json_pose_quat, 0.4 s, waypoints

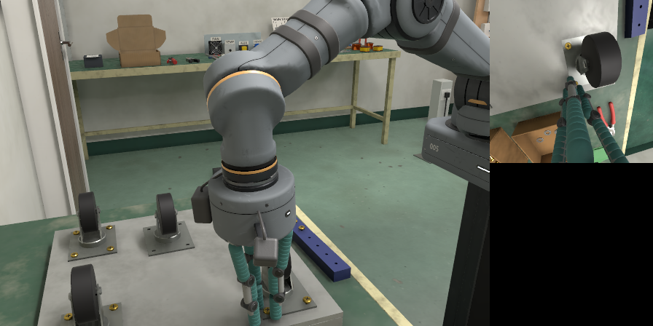R 605 207 825, -8 -6 -99, -84 -54 10, 19. Base. Camera 754 652 1215, -26 -90 -36, -96 29 -2
{"arm": {"position": [0.605, 0.207, 0.825], "rotation": [0.045, 0.877, -0.478, -0.023], "gripper": 0.019}, "base": [0.000, 0.000, 0.000]}

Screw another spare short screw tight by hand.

{"arm": {"position": [0.597, 0.211, 0.825], "rotation": [0.049, 0.994, -0.102, -0.006]}, "base": [0.000, -0.001, 0.000]}
